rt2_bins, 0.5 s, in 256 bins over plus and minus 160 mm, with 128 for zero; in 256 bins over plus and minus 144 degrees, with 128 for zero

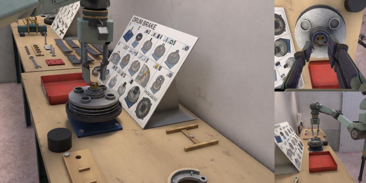R 623 48 155, 0 0 -100, -95 -31 0, 33. Base. Camera 672 -670 410, 9 92 -39, 100 -7 7

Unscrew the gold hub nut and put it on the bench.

0 128 127 123 128 128 108 184 128 128 128
